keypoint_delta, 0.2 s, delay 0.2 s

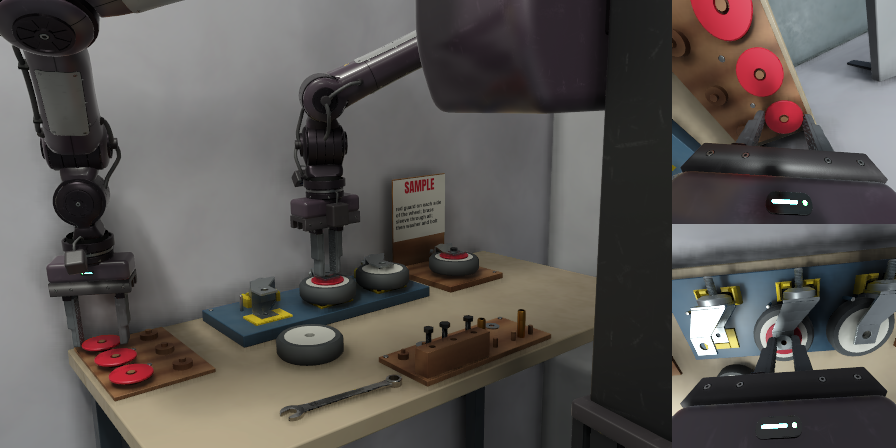R -23 283 1027, 0 100 0, 81 0 59, 21. L -356 335 871, 0 100 7, -100 0 -10, 55. Base. Camera 1202, -1 20 98, 100 3 0

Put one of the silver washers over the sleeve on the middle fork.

R500504500488500492512500510 L500500500505500501495500500 B500500500
